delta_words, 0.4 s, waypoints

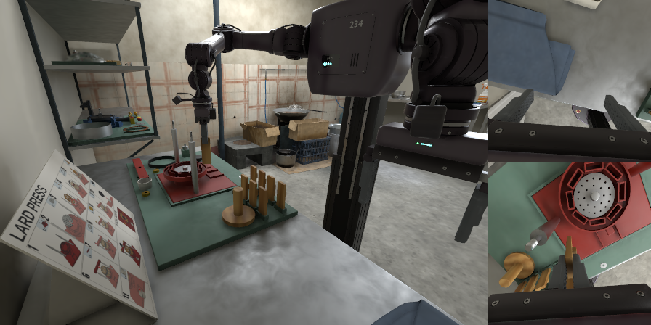R -145 223 803, 1 100 0, -8 0 100, 9. L 238 186 280, 0 100 0, -65 0 76, 110. Base. Camera 451, 0 36 93, 100 0 0

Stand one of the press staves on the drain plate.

R left 80 up 10 away 30 ccw 48 close 9 L right 0 tipaway 0 B500500500
